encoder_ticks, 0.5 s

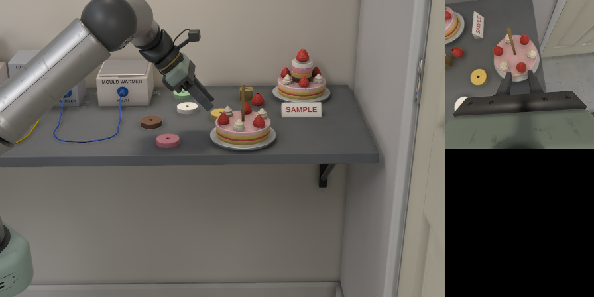R joints 30 51 65 95 89 -74 107, 674 6 102, 46 -45 -77, -71 -71 0, 34. Torso joints 411. Camera -398 -1152 733, 63 65 -43, 72 -70 -1
2393,2623,2783,3132,3060,1208,3261,34,411

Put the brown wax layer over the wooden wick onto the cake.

2416,2615,2834,3244,3003,1316,3183,64,410
